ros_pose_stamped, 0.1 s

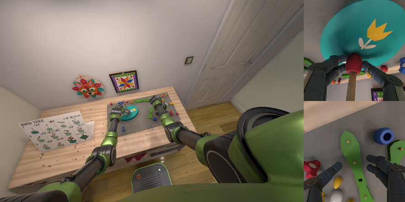R 587 -246 55, 0 0 -100, 24 97 0, 53, tips 0 -36 146, 12 34 146, -12 34 146. L 695 86 69, 28 -45 -85, 81 58 -4, 28, tips 0 23 145, 12 -22 147, -12 -22 147. Base. Camera 107 -19 963, 58 -16 -80, -26 -97 0
right_pose: {position: {x: 0.5870, y: -0.2461, z: 0.0549}, orientation: {x: 0.119, y: 0.993, z: -0.001, w: 0.001}}
right_gripper: {position: 0.0528}
right_thumb: {thumb_x: 0.0000, thumb_y: -0.0357, thumb_z: 0.1456}
right_index: {index_x: 0.0115, index_y: 0.0343, index_z: 0.1465}
right_middle: {middle_x: -0.0115, middle_y: 0.0343, middle_z: 0.1465}
left_pose: {position: {x: 0.6949, y: 0.0863, z: 0.0692}, orientation: {x: 0.437, y: 0.857, z: -0.142, w: 0.235}}
left_gripper: {position: 0.0282}
left_thumb: {thumb_x: 0.0000, thumb_y: 0.0232, thumb_z: 0.1448}
left_index: {index_x: 0.0115, index_y: -0.0225, index_z: 0.1466}
left_middle: {middle_x: -0.0115, middle_y: -0.0218, middle_z: 0.1466}
base: {forward: 0.0000, left: 0.0000, turn_left: 0.000}

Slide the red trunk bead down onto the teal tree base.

right_pose: {position: {x: 0.5866, y: -0.2463, z: 0.0485}, orientation: {x: 0.119, y: 0.993, z: -0.001, w: 0.001}}
right_gripper: {position: 0.0533}
right_thumb: {thumb_x: 0.0000, thumb_y: -0.0363, thumb_z: 0.1453}
right_index: {index_x: 0.0115, index_y: 0.0346, index_z: 0.1465}
right_middle: {middle_x: -0.0115, middle_y: 0.0346, middle_z: 0.1465}
left_pose: {position: {x: 0.6951, y: 0.0864, z: 0.0707}, orientation: {x: 0.437, y: 0.857, z: -0.142, w: 0.235}}
left_gripper: {position: 0.0139}
left_thumb: {thumb_x: 0.0000, thumb_y: 0.0222, thumb_z: 0.1438}
left_index: {index_x: 0.0115, index_y: -0.0205, index_z: 0.1461}
left_middle: {middle_x: -0.0115, middle_y: -0.0198, middle_z: 0.1461}
base: {forward: 0.0001, left: 0.0000, turn_left: 0.000}
